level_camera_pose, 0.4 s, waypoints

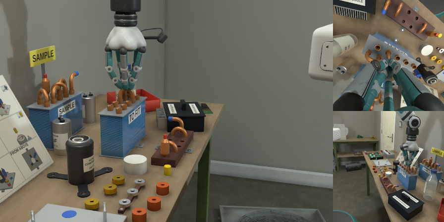R -103 243 1077, 0 100 0, -62 0 -78, 6, tips 0 -10 149, 10 -3 151, 2 7 150, -9 13 148, -6 0 150. Base. Camera 414, 0 29 96, 100 -1 0
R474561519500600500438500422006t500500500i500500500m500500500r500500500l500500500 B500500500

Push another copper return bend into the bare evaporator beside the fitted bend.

R475566519500600500438500422000t500510495i487504493m496490495r510486496l510501495
